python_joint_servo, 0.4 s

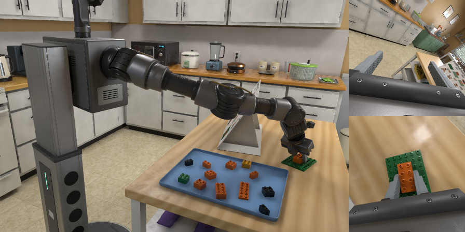R joints 51 64 -41 34 -54 0 -126, 558 -765 25, 56 -7 -82, -12 -99 1, 31. L joints 6 62 32 143 -67 -21 -48, 482 397 318, 92 -28 -28, -15 -90 40, 110. Torso joints 770. Camera -552 -1044 537, 71 63 -32, 67 -74 2
right.servo_j([0.885, 1.110, -0.720, 0.597, -0.938, 0.001, -2.201])
right.gripper.move(0.031)
left.servo_j([0.107, 1.078, 0.561, 2.494, -1.178, -0.372, -0.845])
left.gripper.move(0.110)
torso.move(0.770)

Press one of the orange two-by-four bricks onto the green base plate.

right.servo_j([0.894, 1.130, -0.724, 0.629, -0.966, 0.008, -2.210])
right.gripper.move(0.000)
left.servo_j([0.104, 1.078, 0.568, 2.494, -1.179, -0.369, -0.845])
